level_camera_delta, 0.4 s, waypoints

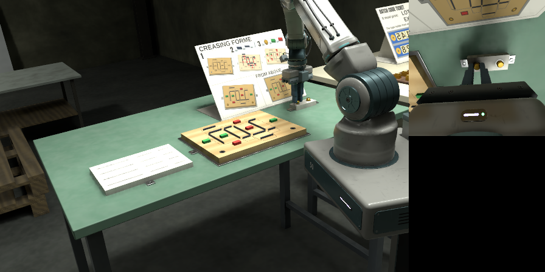R 309 480 1449, 0 100 -1, 87 1 49, 14. Base. Camera 517, -4 38 92, 100 10 0

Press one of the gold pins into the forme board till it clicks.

R490462463500500500486 B500500500
